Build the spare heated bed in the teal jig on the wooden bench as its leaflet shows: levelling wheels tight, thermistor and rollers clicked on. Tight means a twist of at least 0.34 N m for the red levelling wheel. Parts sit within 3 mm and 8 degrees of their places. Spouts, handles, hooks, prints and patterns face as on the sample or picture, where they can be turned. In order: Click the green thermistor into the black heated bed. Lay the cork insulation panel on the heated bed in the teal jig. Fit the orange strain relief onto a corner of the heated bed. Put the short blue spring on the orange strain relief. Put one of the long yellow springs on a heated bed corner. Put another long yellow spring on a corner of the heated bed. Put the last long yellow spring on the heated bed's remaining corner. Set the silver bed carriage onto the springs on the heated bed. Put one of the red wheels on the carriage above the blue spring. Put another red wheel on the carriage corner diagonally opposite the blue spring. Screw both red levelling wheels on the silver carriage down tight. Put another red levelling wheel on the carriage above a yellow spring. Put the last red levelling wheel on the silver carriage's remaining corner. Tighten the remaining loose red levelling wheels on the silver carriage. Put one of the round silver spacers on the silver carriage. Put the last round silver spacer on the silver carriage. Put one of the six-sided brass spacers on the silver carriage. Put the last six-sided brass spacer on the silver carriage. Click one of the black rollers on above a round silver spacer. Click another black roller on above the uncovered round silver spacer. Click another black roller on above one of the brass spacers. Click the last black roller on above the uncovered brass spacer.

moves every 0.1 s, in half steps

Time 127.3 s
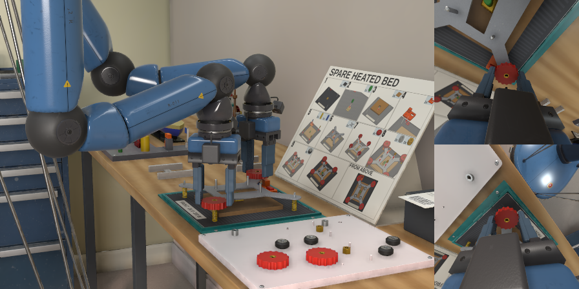C512 R499593560500600500404500527050e436546512 L523593617500600500438500578050e443535615

R500502500500596500511 L501500502500596500511
R499502498500560500500 L500500500500558500500
L500500500500520500500
hold
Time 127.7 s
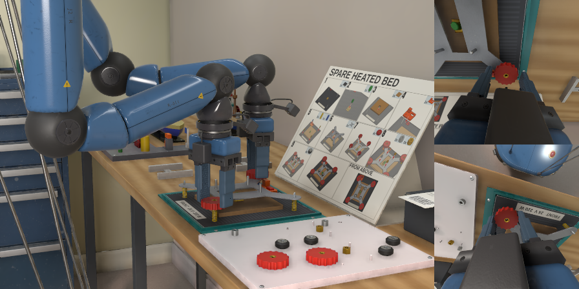C512 R499593560500600500426500567053e436546512 L523593617500600500479500598061e443535615

R500502500
R500500500500500500500
hold
L500500500
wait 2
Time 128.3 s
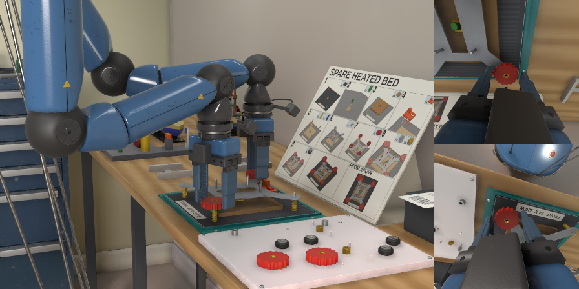C512 R499593560500600500426500567061e436546512 L523593617500600500479500598061e443535615

R500500500500456500500 L500500500500456500500
R500500500500412500500 L500500500500412500500
R500498500500400500500 L500498500500398500500
R500498500500398500500 L500498500500398500500
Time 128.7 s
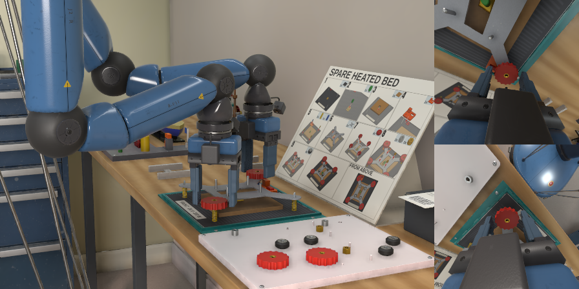C512 R499593560500600500401500511061e436546512 L523593617500600500426500567061e443535615

R500500500500398500500 L500500500500398500500
R500500500500398500500 L498500501500398500500
R500498500500398500500 L500500500500398500500
R500498500500398500500 L500500500500398500500
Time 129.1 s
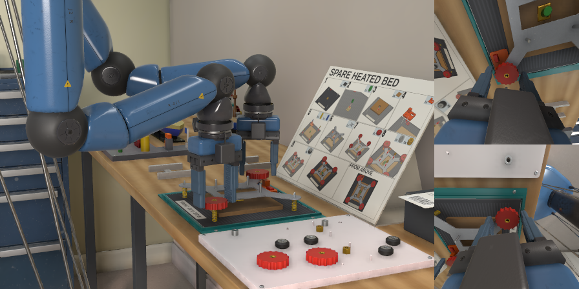C512 R499593560500600500422500438061e437546512 L523593617500600500400500495061e443535615

R500500500500398500500 L500498500500398500500
R500500500500398500500 L498500501500398500500
R499500498500398500500 L500500500500398500500
R499500498500398500500 L499500498500398500500
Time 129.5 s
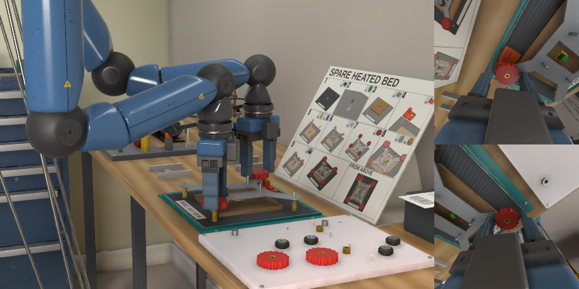C512 R499593559500600500489500401061e436546512 L523593617500600500433500426061e443535615

R500500500500398500500 L499498498500398500500
R498498501500398500500 L500500500500398500500
R498498501500398500500 L500500500500398500500
R500500500500398500500 L500500500500398500500
